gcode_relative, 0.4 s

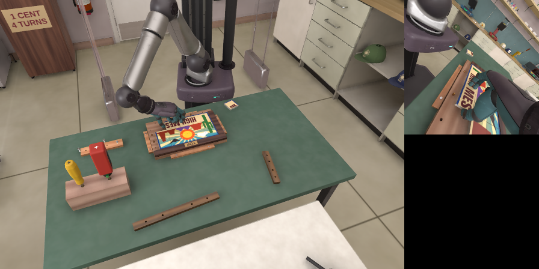R 392 -112 888, -6 18 -98, -29 94 19, 59, tips 15 9 124, 24 84 126, 6 84 125, -10 40 66, -22 40 59. Base. Camera 1212 -4 1675, -69 1 -73, 2 100 0

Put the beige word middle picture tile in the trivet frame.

G91 G1 X3.1 Y-8.9 Z7.4 A-0.3 B0.0 C0.0 S57.9
